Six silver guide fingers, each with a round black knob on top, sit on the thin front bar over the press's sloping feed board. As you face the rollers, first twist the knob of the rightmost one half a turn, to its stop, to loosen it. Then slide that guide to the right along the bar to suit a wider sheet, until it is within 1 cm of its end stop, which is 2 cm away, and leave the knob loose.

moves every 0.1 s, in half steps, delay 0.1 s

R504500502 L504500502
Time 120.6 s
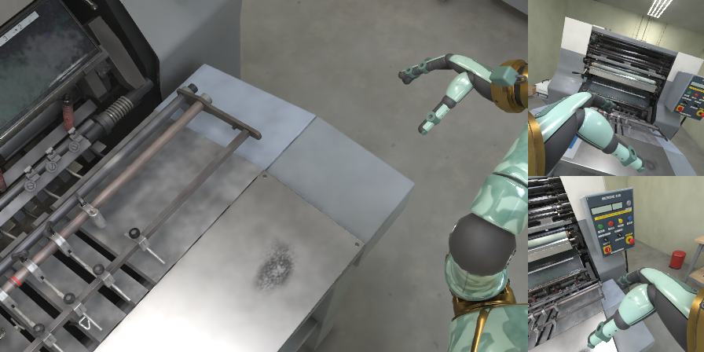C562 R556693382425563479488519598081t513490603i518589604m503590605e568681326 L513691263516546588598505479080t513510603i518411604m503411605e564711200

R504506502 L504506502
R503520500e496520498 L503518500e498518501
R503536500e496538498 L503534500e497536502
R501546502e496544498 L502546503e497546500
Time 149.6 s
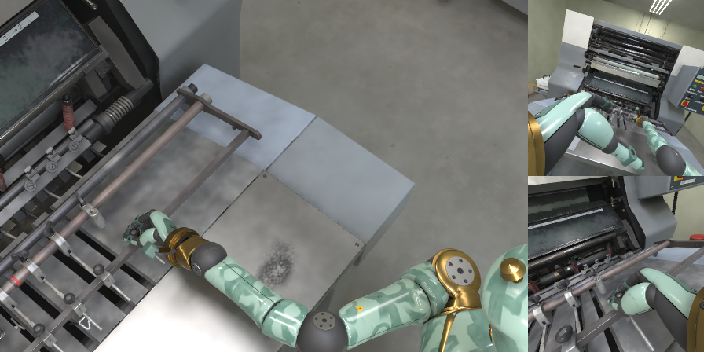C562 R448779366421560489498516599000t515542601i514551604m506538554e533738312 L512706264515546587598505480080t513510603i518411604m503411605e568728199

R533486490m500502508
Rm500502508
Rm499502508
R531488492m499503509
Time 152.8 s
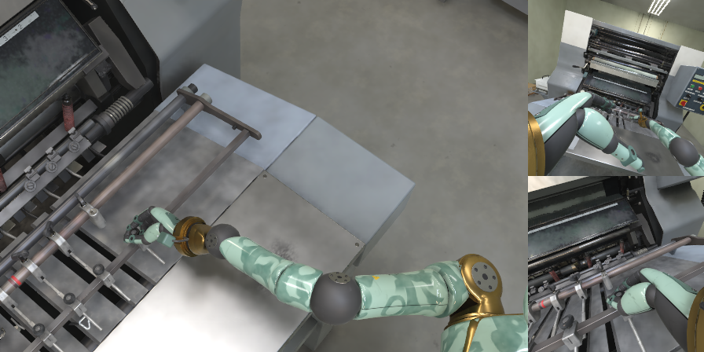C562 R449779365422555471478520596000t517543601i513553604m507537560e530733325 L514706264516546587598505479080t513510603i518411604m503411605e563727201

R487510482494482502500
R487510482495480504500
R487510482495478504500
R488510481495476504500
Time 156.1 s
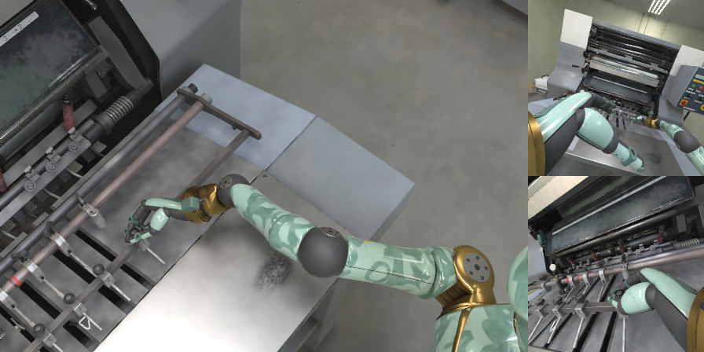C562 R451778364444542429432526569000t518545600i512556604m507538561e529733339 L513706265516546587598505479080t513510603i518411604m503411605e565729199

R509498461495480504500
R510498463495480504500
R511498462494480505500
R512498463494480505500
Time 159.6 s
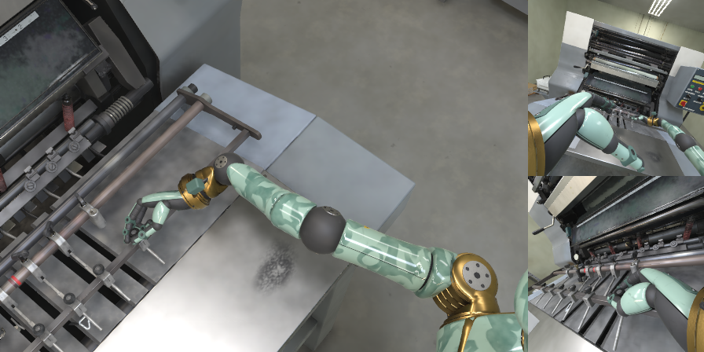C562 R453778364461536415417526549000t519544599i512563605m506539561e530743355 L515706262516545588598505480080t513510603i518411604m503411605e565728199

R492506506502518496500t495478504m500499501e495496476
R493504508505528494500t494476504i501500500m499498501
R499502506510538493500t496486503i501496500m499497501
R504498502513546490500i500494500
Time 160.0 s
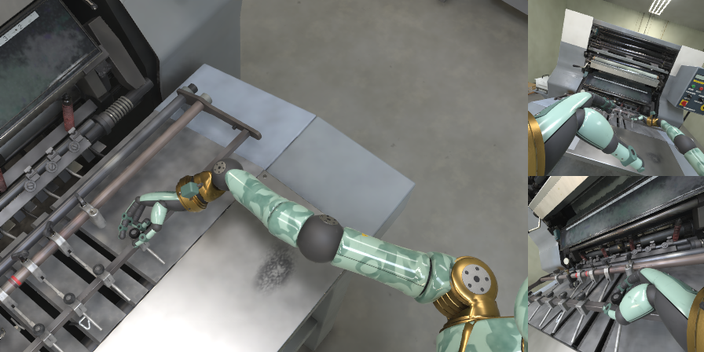C562 R450779366452539422425527560014t515526603i512566605m506538562e529742351 L512706263516546588598505479080t513510603i518411604m503411605e564727201

R507496500513550490500t499499501
R508496497513550490500
R505500496513550490500
R504502495512550489500
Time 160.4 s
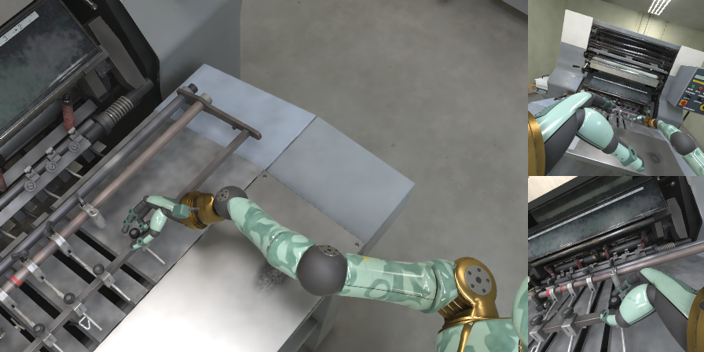C562 R449779367430549448454524585016t513519605i513560605m505536563e529734335 L513706263516546588598505479080t513510603i518411604m503411605e564727201

R502504493510542490500e505502459
R502502496510534493500
R502500499508530497500
R501498502508532497500m500501500
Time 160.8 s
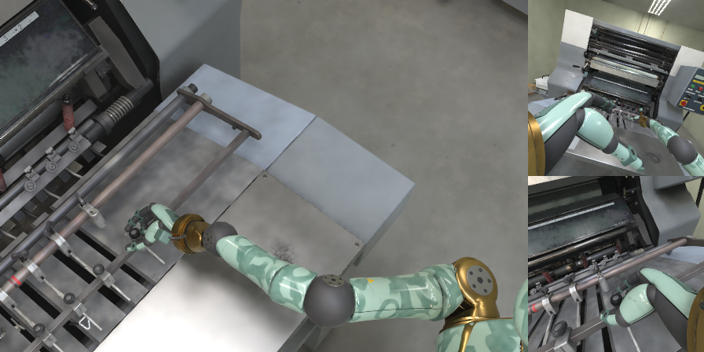C562 R449779367422558477485519597016t513519605i513560605m505536562e530733325 L513706263516545588598505479080t513510603i518411604m503411605e564727200

R502502499508538491500
R501504494508542491500
R499506496510538493500m500500501
R501508502508530494500
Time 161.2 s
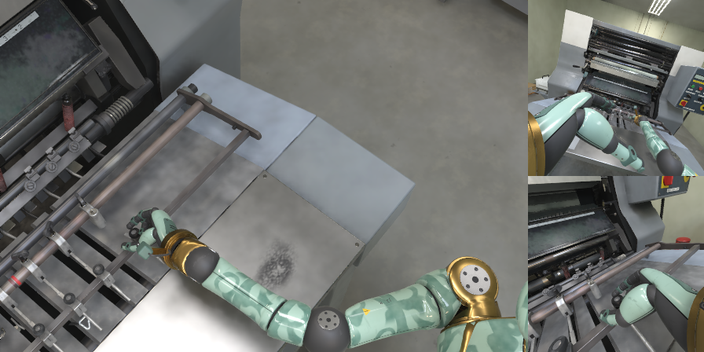C562 R448779367422562502512513598016t513519605i513560605m505537561e529747317 L513706263516546588598505479080t513510603i518411604m503411605e564727201

R502508503505522496500
R502508506503514498500m500500502
hold
R502506506500502497500m500499502
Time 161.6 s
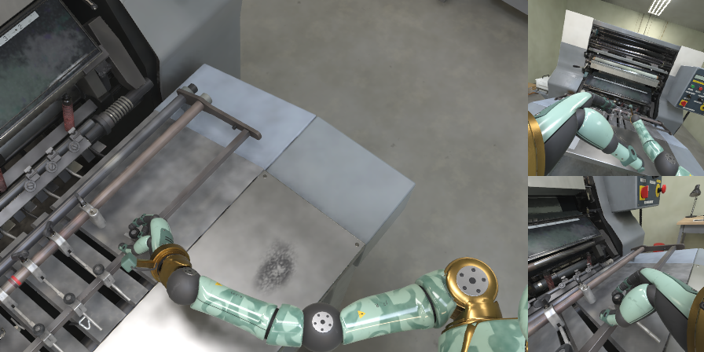C562 R448779367425563518529507595016t513519605i513560605m505537561e528752322 L513706263516545588598505479080t513510603i518411604m503411605e564727201

Rm500499503
hold
Rt499499500i500501500m500500501
Rt500494500i500507501
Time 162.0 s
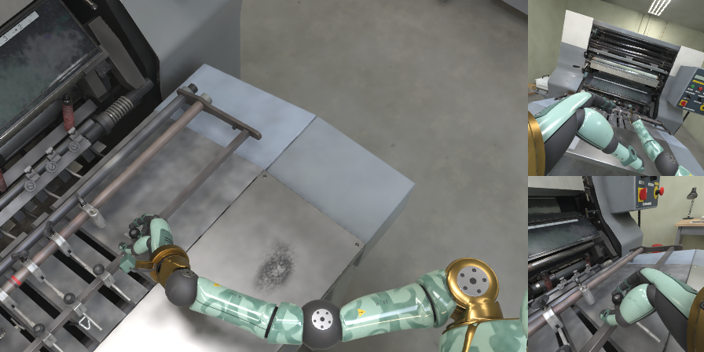C562 R448779367425564519530507595016t513519605i513560605m505536562e528752323 L513706263516545588598505479080t513510603i518411604m503411605e563727201

Rt500484501i500516501
Rt500476500i500521500
Rt500476498i501520498
Ri501514497
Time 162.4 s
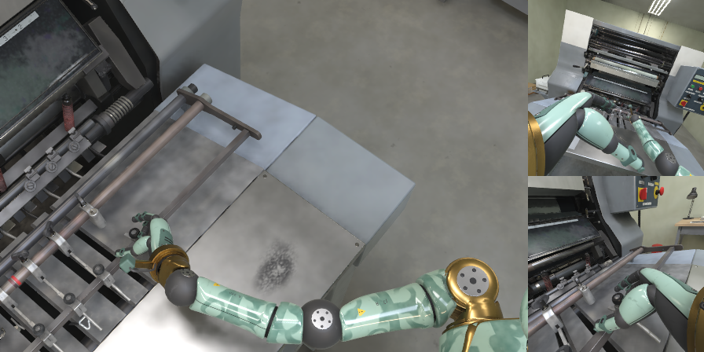C562 R448779367425564519530507595044t513501606i512578606m505536561e528752323 L513706263516545588598505479080t513510603i518411604m503411605e563727201

Ri500508498
hold
hold
hold
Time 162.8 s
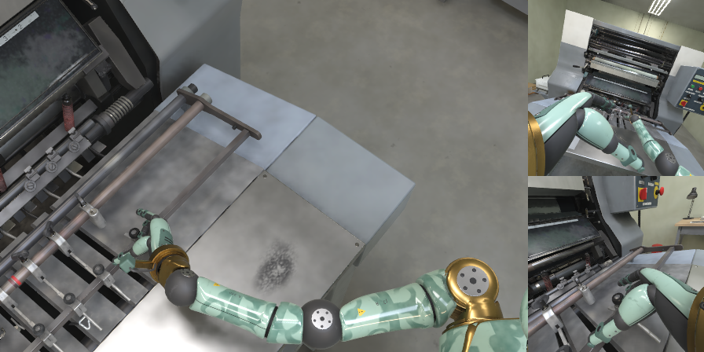C562 R448779367425564519530507595060t513490603i513589604m505536561e528752323 L513706263516545588598505479080t513510603i518411604m503411605e563727201

Rt500508500i500495501
Rt500509499
Rt500508498i500495501
Rt500506494i500493496
Rt500505494i500493495
Rt500505493i500494494
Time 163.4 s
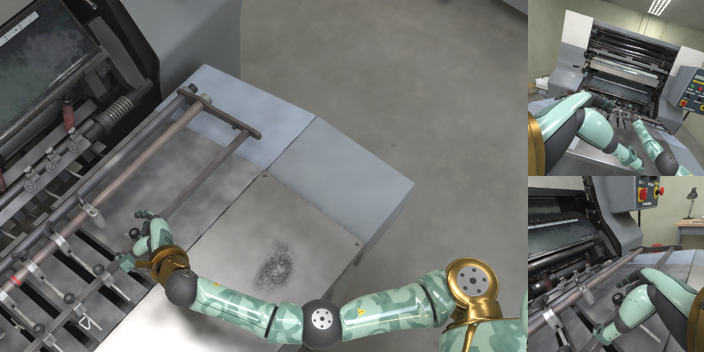C562 R448779367425564519530507595046t513500602i513582605m505536561e528752323 L513706263516545588598505479080t513510603i518411604m503411605e563727201

Rt500505493i500496494
Rt500506494i500496494
Rt500505495i500496494
Rt500505498i500496495
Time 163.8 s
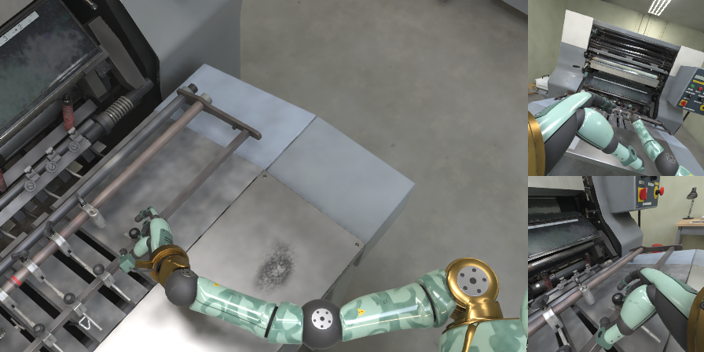C562 R448779367425564519530507595035t513507593i513573597m505536561e528752323 L513706263516545588598505479080t513510603i518411604m503411605e563727201

Rt500504499i500495497
Rt500506500i500495499
hold
Rt501504500i501495500
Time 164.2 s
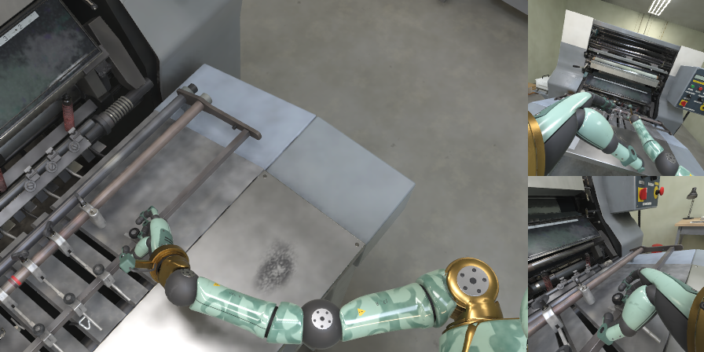C562 R448779367425564519530507595026t513513591i513568592m505536561e528752323 L513706263516545588598505479080t513510603i518411604m503411605e563727201

Ri501495500
Ri500495500
Ri501495500
Rt499496500i500495500
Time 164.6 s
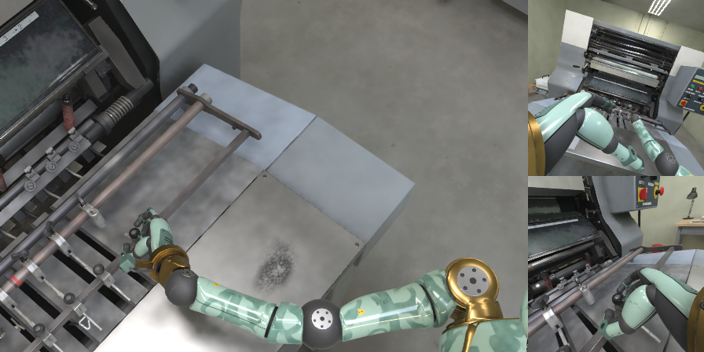C562 R448779367425564519530507595020t514517591i514562592m505536561e528752323 L513706263516545588598505479080t513510603i518411604m503411605e563727201

Ri501495500
Rt500500499i500499499
R501506504t500507498i501494497m500501500
Rt501514497i502489495m500500498
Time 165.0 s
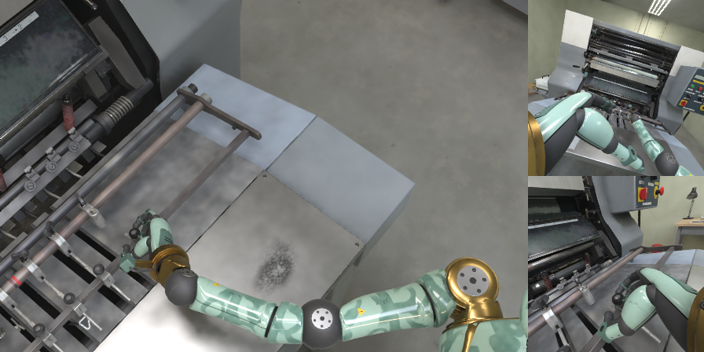C562 R448779368425564519530507595020t513514591i514558592m505536561e528752323 L513706263516545588598505479080t513510603i518411604m503411605e563727201

Rt501518495i503484492m500500498
Rm500500498
Rt502510497i503486493m500500498
R503500498t502510497i503486494m500500498
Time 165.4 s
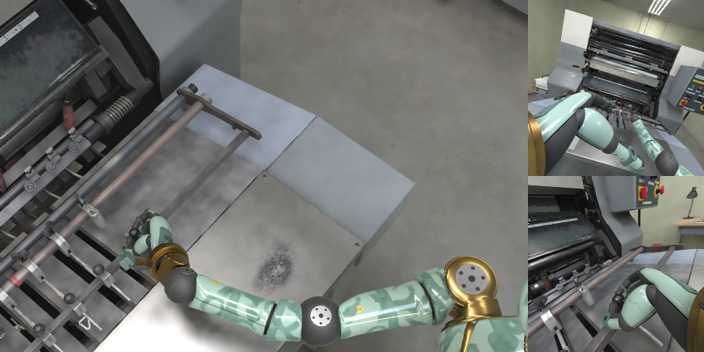C562 R448780368425564519530507595005t514527588i515553590m505537557e528753323 L513706264516546587598505479080t513510603i518411604m503411605e563727201

Rt501511496i502485493m500500498
R504502499t502512495i499486493m500500498
Rt502512495i497488494m500500498
R507506502t503512494i500486491
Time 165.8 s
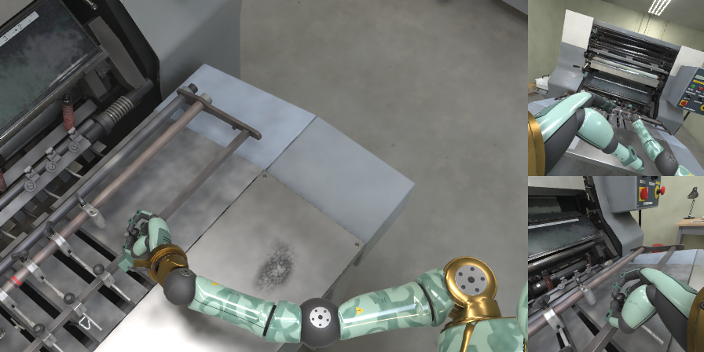C562 R447779368425563519530507595000t514531588i518547590m505538554e528752323 L513706263516545588598505480080t513510603i518411604m503411605e564727201

Rt501512494i502485490
Rt500511495i502486491
Rt500511494
R509510498t500512494i502486491
Rt501513492i503485490
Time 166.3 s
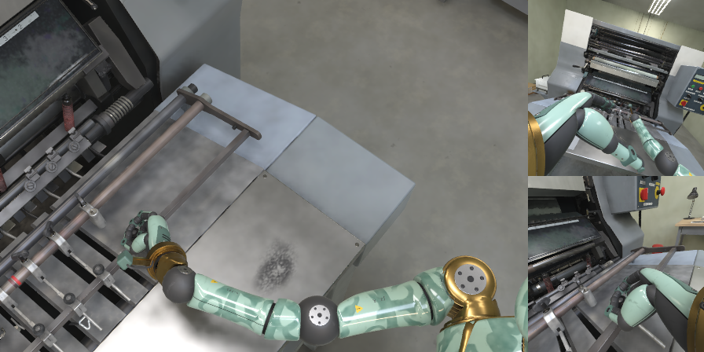C562 R447779369425563519530507595000t517535588i517543590m505538552e527752323 L513706263516546588598505479080t513510603i518411604m503411605e564727201

hold
hold
hold
Rt500514492
R509510498
hold
Rt501514491
Ri504485489
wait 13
Rt501513493i503485491
Rt501507500i501494502m500500501
Rt500491512i497515514m500500503
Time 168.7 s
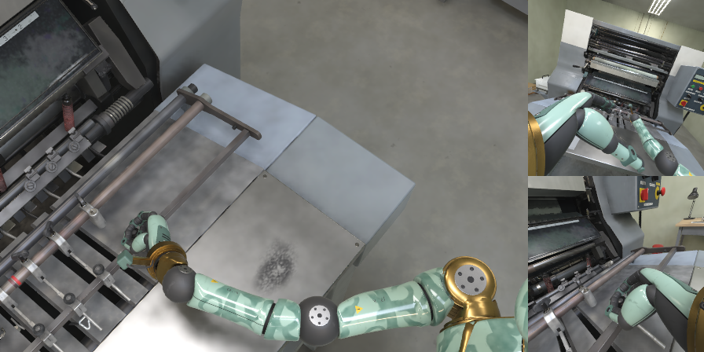C562 R447778369425563519530507595000t517535589i516542591m505538552e527752323 L513706263516546588598505479080t513510603i518411604m503411605e564727200

Rt497469516i496534515m500500505
Rt491458510i497542509m500498507
Rt497464503i498534502m500499507
R503506510t499480498i499517497m500500502
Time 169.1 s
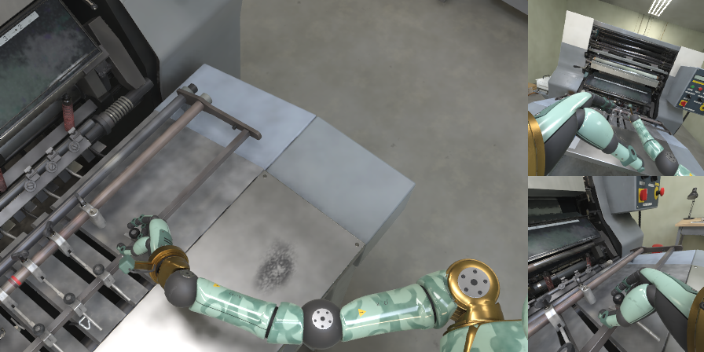C562 R448779367425564519530507595031t514511606i513571607m505537557e527752323 L513706262516545588598505480080t513510603i518411604m503411605e564727201

Rt501490498i499508498m500500503
Rt500496499m500500503
R502504506i500502499m500501504
Rt500504501i500495501m500501505
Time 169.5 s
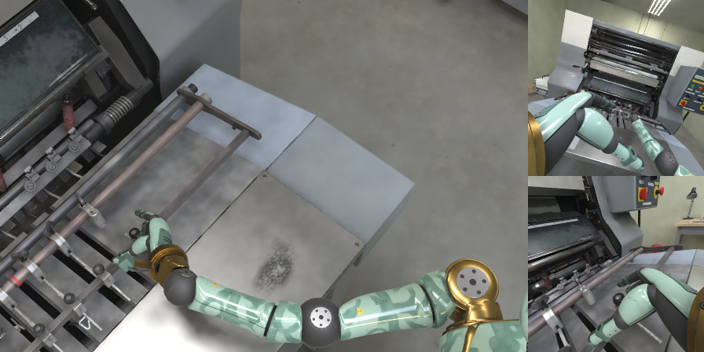C562 R448779368425564519530507595059t513490604i513588604m506536558e527752324 L513706263516545588598505479080t513510603i518411604m503411605e563727201

R502504503
R505504504t500504501i500495500m499501503
R505504504t500506500i500499499
R506502501i500501499
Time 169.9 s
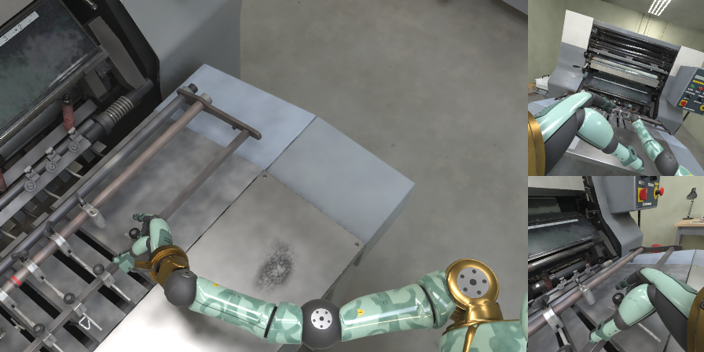C562 R448779367425564519530507595052t513494604i513579607m506536561e528752323 L513706263516545588598505479080t513510603i518411604m503411605e563727201

R507500500t500505500i500503498m500500502
Rt500505500i500503498
Rt500506500i500503498
Ri500508498
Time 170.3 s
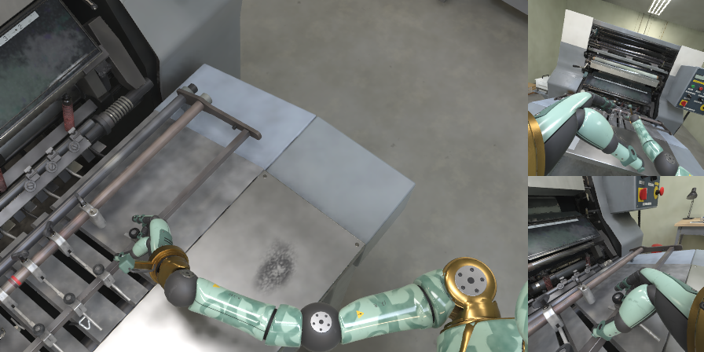C562 R448779367425564519530507595044t513500604i513577607m505536561e528752321 L513706263516546588598505479080t513510603i518411604m503411605e564727201

Rt500505500
Rt500505500
hold
Rt500504500
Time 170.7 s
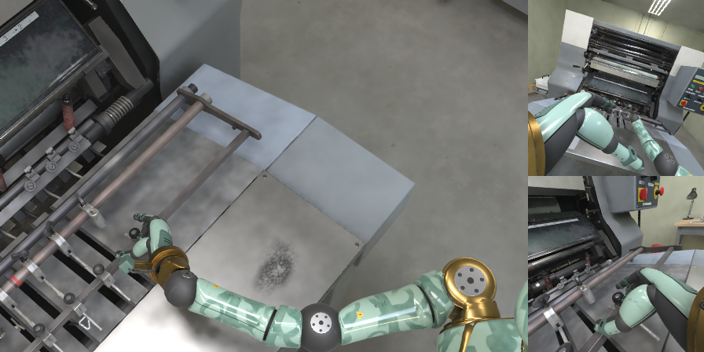C562 R448779367426564519530507595041t513506604i513583606m505536562e528752321 L513706263516545588598505479080t513510603i518411604m503411605e564727200

Rt500503500
Rt500503500
hold
Rt500502500
Rt500502500
R507500502t500502500
Rt500502500
Rt500502500
hold
Rt500498500i500499500
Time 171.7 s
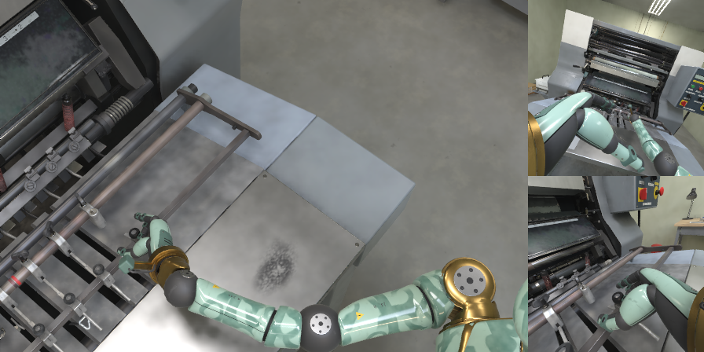C562 R448779367426564519530507595034t513513604i513584606m505536562e528752321 L513706263516545588598505479080t513510603i518411604m503411605e564727200

Rt500507499i500490502m500500499
Rt501518496i501479502m500500497
Rt502528492i501470499
Rt502524492i502476496m500500497
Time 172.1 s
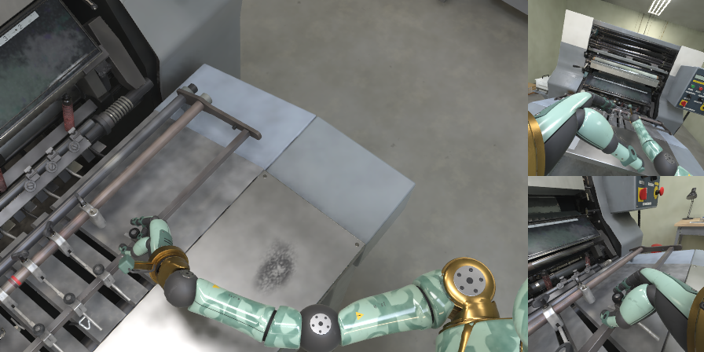C562 R448779367426564519530507595015t513524603i513566608m505536560e528752321 L513706263516545588598505479080t513510603i518411604m503411605e564727200

R507500502498500501500t502525492i504468484m500500497
Rt502529490i504472484
Rt502528489i502482489m500500497
Rt502528486i501488494m500500498
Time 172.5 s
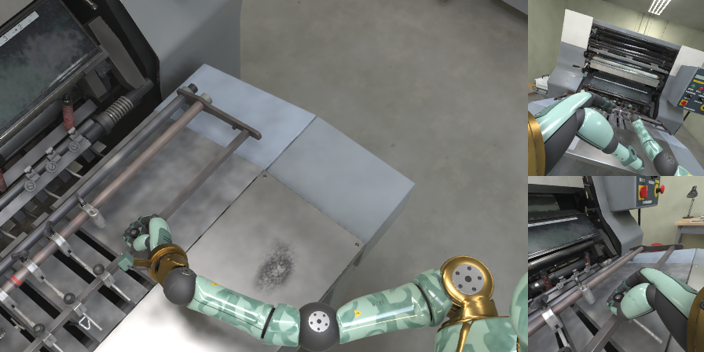C562 R448780368426564518530508595000t515538601i515546602m505537556e528752321 L512706263516546587598505479080t513510603i518411604m503411605e564727200

Rt502527485i501486493m500500498
Rt502525486i501482492m500500498
R513496500m500500498
R517492500
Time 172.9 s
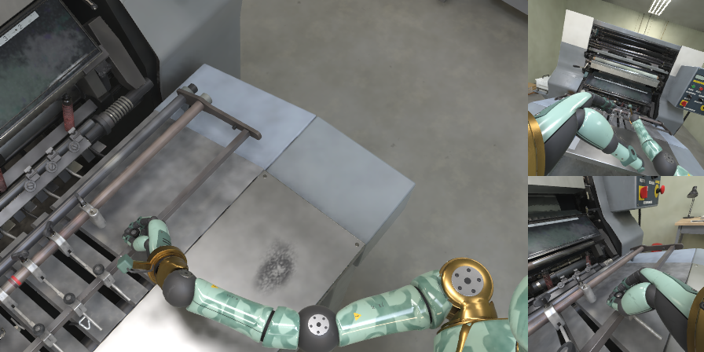C562 R448779367425564518530508595000t515542602i515550603m505538554e528752320 L513706263516545588598505480080t513510603i518411604m503411605e564727200

R524490499
R529488498
R530486497
R530486497t503525484i502481492
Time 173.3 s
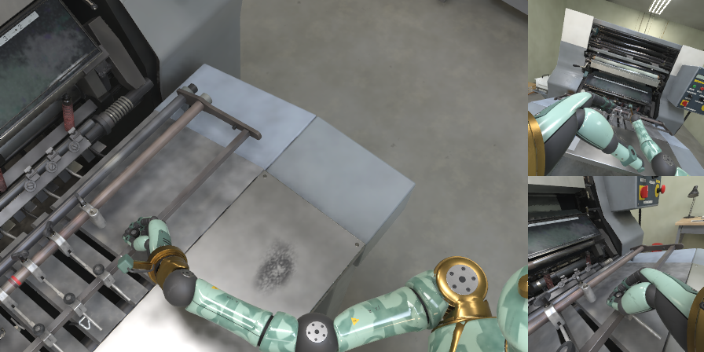C562 R448779367426564518530508595000t515542602i515551604m505538553e529751317 L511706263516546587598504479080t513510603i518411604m503411605e565727200

R530486497
Rt502523486i503479490
hold
Rm499498505
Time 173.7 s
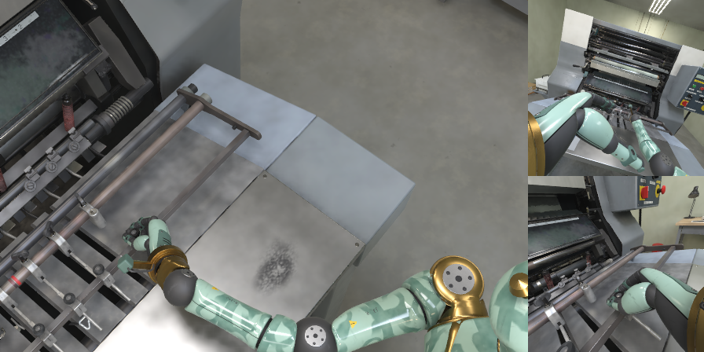C562 R448779367426564518529508595000t515541602i514551604m505538553e530750315 L511706264516546587598505479080t513510603i518411604m503411605e566727199

R530486497m500500508
hold
Rm500500507
Rm499501507
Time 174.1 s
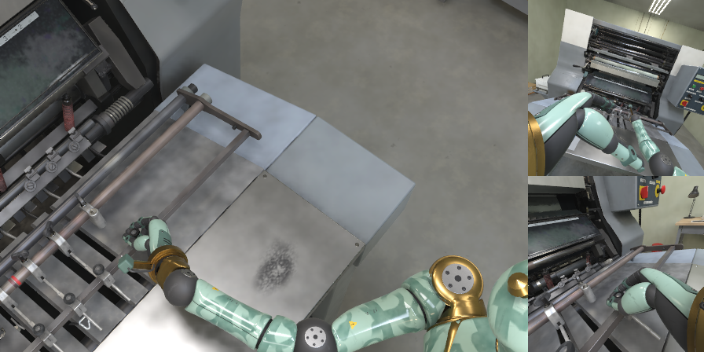C562 R448779367426564518529508595000t515541603i514551604m505537559e530750314 L512706263516546587598505479080t513510603i518411604m503411605e566727199

Rm499502508
Rm499503509
hold
R530486500
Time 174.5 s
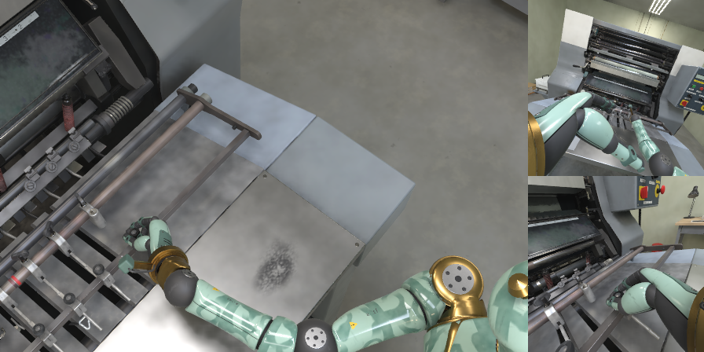C562 R448779366426564518530508595000t516541603i515552604m504536562e530750314 L512706263516546587598505479080t513510603i518411604m503411605e566727199

hold
hold
hold
R530486500m500501507
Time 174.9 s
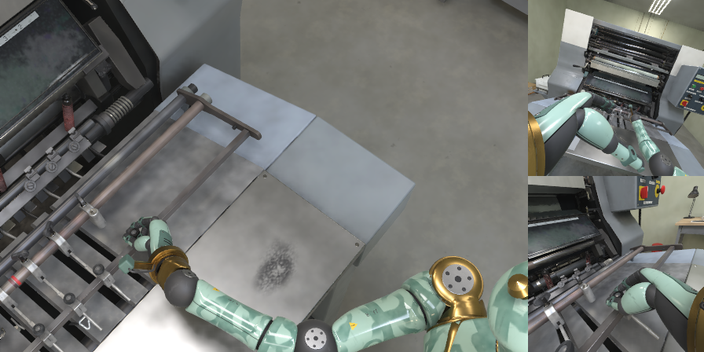C562 R448779366426564518529508595000t516541603i515552604m504536562e530750314 L512706263516546587598505479080t513510603i518411604m503411605e566727199

Rm500504509
R532486499
Rm501504509
Rm501504509
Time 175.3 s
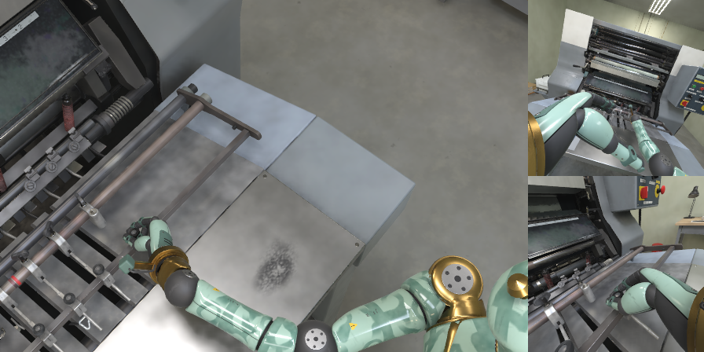C562 R448779366426564518529508595000t516541603i515552604m504536563e531750314 L512706263516546587598505480080t513510603i518411604m503411605e566727199

hold
Rm500504509
hold
R533488500
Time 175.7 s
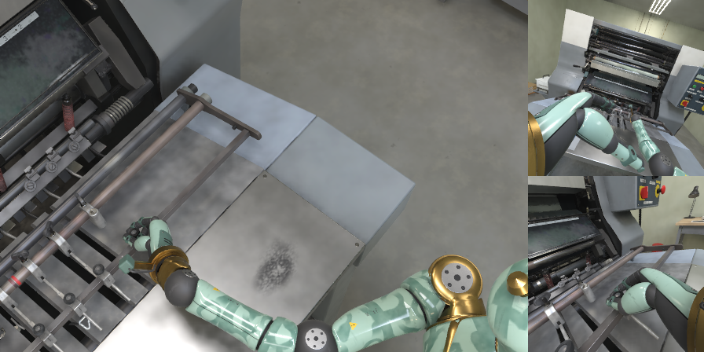C562 R448779366426564518529508595000t516541603i515552604m505536564e531750314 L512706264516546587598505480080t513510603i518411604m503411605e567727199

hold
hold
R532486499
R532486499
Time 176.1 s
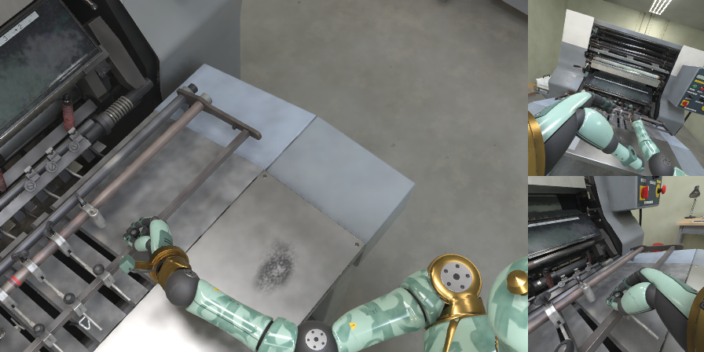C562 R448779366425564517529508595000t516541603i515553604m505536564e530750313 L512706264516546587598505480080t513510603i518411604m503411605e567727199

R533486500
hold
hold
R523490500
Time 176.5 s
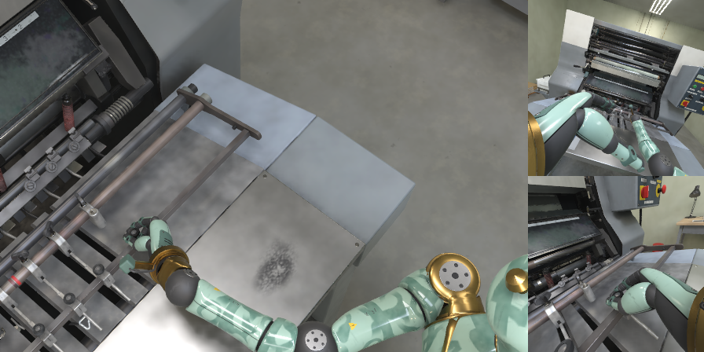C562 R448779366425564517529508595000t516541603i515553604m505536564e530749312 L512706264516546587598505480080t513510603i518411604m503411605e567727200

R517496502501502502500
R508500504500498503500
R500504507498498501500
R493508508498496501500
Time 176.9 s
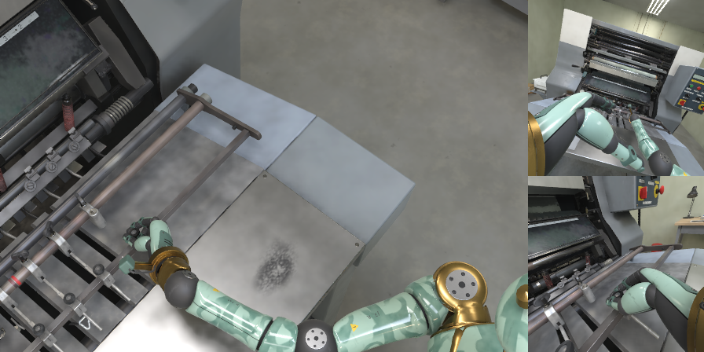C562 R448779366425564518530508595000t516541603i515552604m505536564e530750315 L513706261517545587597505478080t513510603i518411604m503411605e565727198

R488512507500494500500m499502508
R486512508m498505509
R485512506m498504510
R484512505m499504510
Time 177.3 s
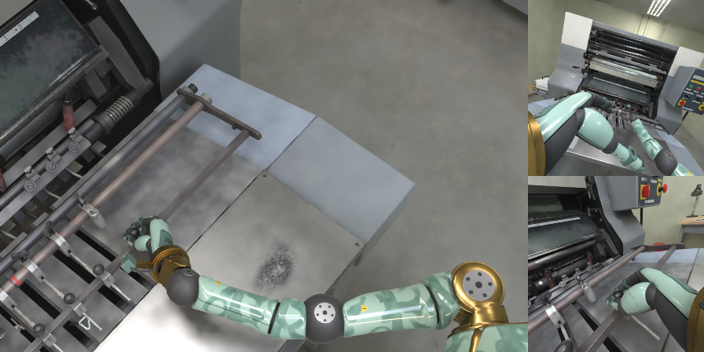C562 R448779367425564516528508596000t516541603i515551604m504537562e527752326 L516705263516546588598506480080t513510603i518411604m503411605e564726200

Rm500504509
Rm501504509
R482512503
R480512503497494500500
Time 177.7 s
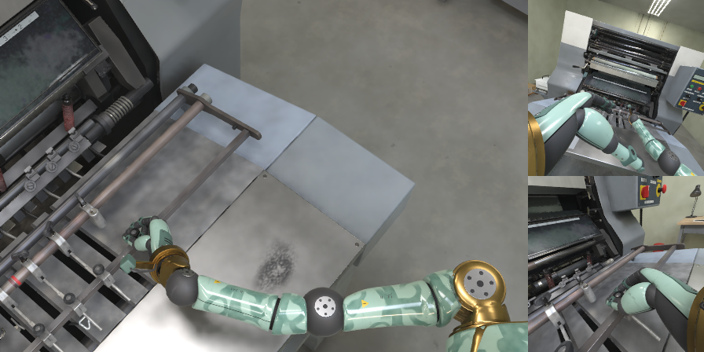C562 R448779367425564517528508596000t516541603i515550603m503539561e527753328 L514706263516545588598505479080t513510603i518411604m503411605e562727202

R478512501497492500500
R476514501498492501500
R472514499498490501500
R470514500
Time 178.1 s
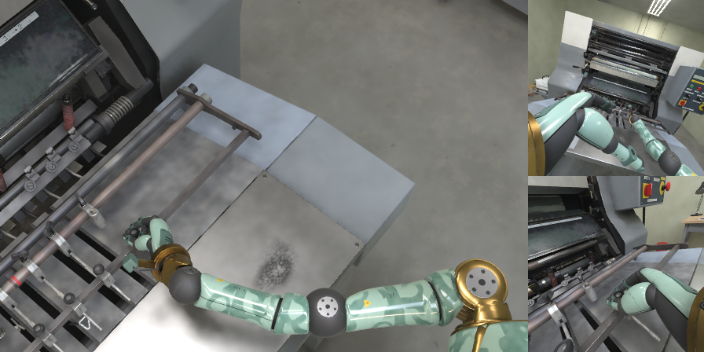C562 R448779367423563514525509597000t516541602i515550603m504539560e527753328 L515706263516546588598506479080t513510603i518411604m503411605e562727202

hold
R467514500
hold
hold
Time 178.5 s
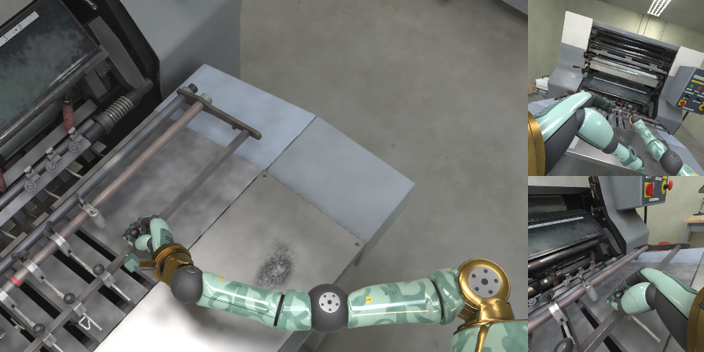C562 R448779366423563513524509597000t516541602i515550603m504539560e527753329 L515706263516545588598506479080t513510603i518411604m503411605e562727202

R464514495497490500500
R462514493496486501500
hold
R461516494
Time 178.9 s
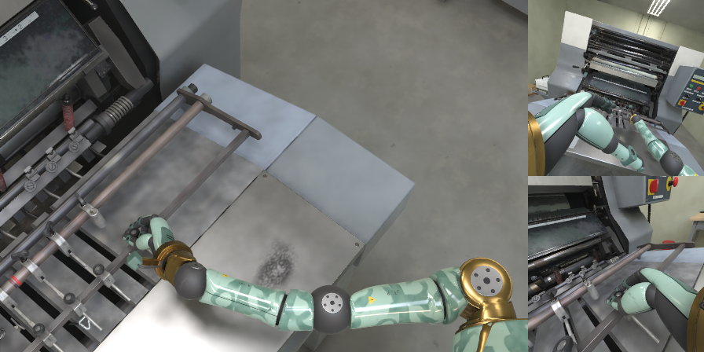C562 R448779366422562509520511597000t516542602i515551603m504539560e527753328 L516706263516546588598506479080t513510603i518411604m503411605e561727202

hold
R460516493
hold
hold
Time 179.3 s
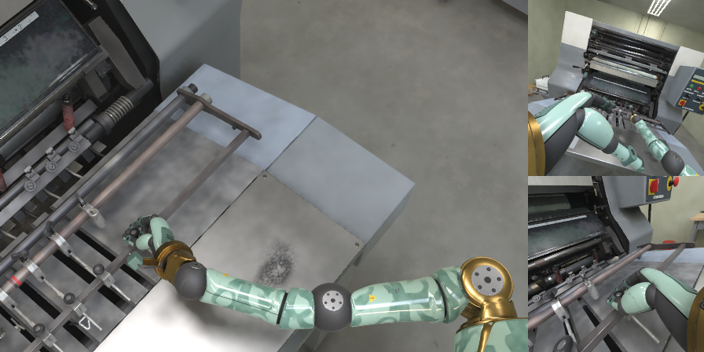C562 R448779366422562509520511597000t516542602i515551603m504539559e527753329 L515706263516546588598506479080t513510603i518411604m503411605e561727202

R461514494497488500500
R464514495497484502500
R464514495497488502500
hold
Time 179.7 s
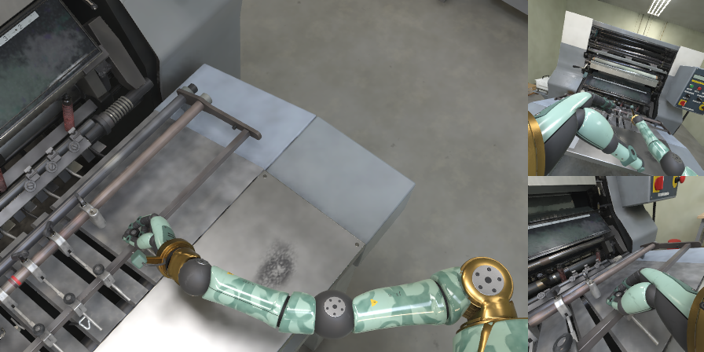C562 R448779366421561505515512598000t516542602i515551603m504539559e527752326 L515706263516545588598506480080t513510603i518411604m503411605e561727202

hold
R464514495497488500500
R466514495496484501500
R466514495498488501500
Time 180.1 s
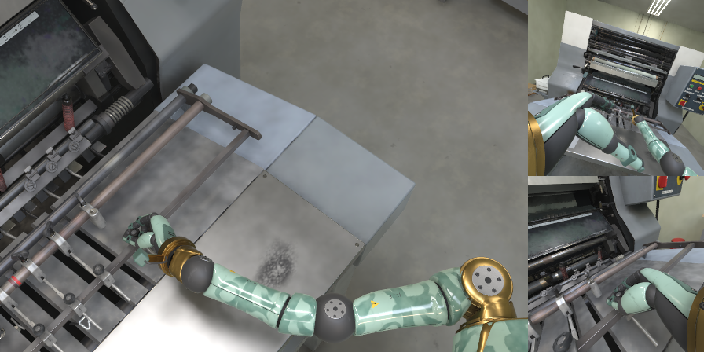C562 R448779366421561501511513599000t516542602i515551603m504539559e527751324 L515706263516546588598506479080t513510603i518411604m503411605e561727202

hold
hold
R466512495496488501500
R468512494496484501500
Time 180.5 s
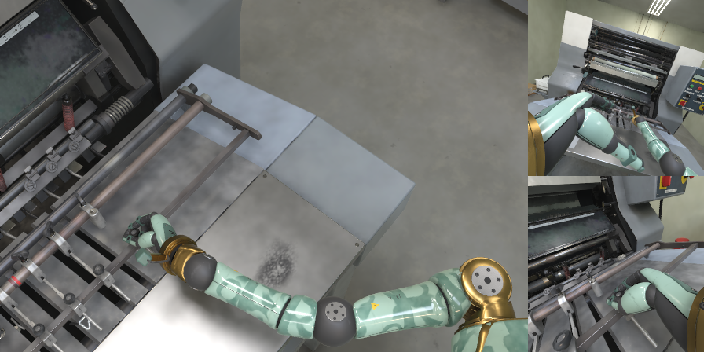C562 R448779366421561499509513599000t516542602i514551603m504539559e528750323 L515706263516546588598506480080t513510603i518411604m503411605e561727202

R469512496
R469512496498492501500
R468512494
hold
